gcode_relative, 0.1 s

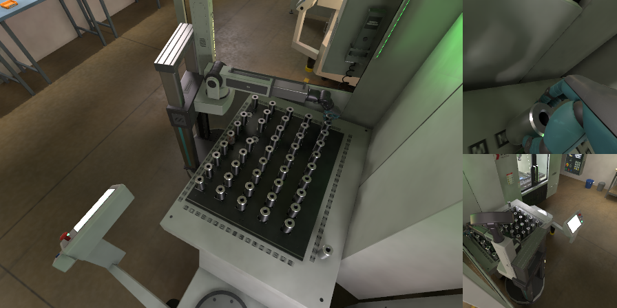R 806 8 61, -1 0 -100, 93 36 -1, 41, tips 15 17 122, 24 73 123, 6 73 123, -8 28 66, -17 31 57. Base. Camera 407 -1179 1216, -12 55 -83, 98 22 0

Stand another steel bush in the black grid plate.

G91 G1 X-0.3 Y0.6 Z13.8 A0.0 B0.0 C0.0 S25.8
